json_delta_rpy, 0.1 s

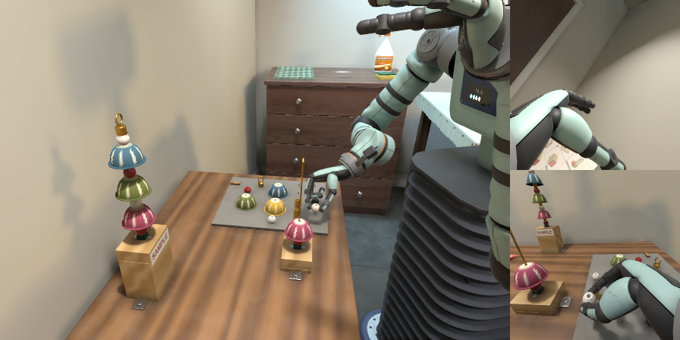R 456 -23 61, 41 63 -66, 84 -55 0, 7, tips 12 25 104, 13 53 105, 5 37 56. L 545 314 475, 94 -35 1, -33 -88 -34, 81, tips 13 10 103, 18 -89 104, 3 -90 105. Base. Camera 690 601 483, -13 -88 -45, -99 16 -1

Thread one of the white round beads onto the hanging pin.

{"right": {"position": {"x": 3.9, "y": 5.3, "z": 21.4}, "grip": 0.00}}
